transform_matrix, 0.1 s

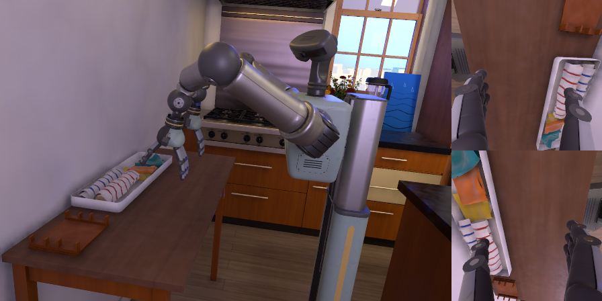R 539 -136 183, 16 -1 -99, -99 0 -16, 126, tips 0 -76 145, 23 74 147, 0 74 147, -23 74 147. L 537 147 181, 18 -1 -98, 98 -1 18, 126, tips 0 75 145, 23 -74 147, 0 -74 147, -23 -74 147. Base. Camera 214 1160 545, 11 -96 -27, -99 -14 8
right matrix: -0.005 -0.986 0.164 0.539 -1.000 0.004 -0.009 -0.136 0.008 -0.164 -0.986 0.183; gripper: 0.126; thumb: 0.000 -0.076 0.145; index: 0.023 0.074 0.147; middle: 0.000 0.074 0.147; ring: -0.023 0.074 0.147
left matrix: 0.009 0.983 0.183 0.537 1.000 -0.008 -0.007 0.147 -0.005 0.184 -0.983 0.181; gripper: 0.126; thumb: 0.000 0.075 0.145; index: 0.023 -0.074 0.147; middle: 0.000 -0.074 0.147; ring: -0.023 -0.074 0.147
base: 0.000 0.000 0.000

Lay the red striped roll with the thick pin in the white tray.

done
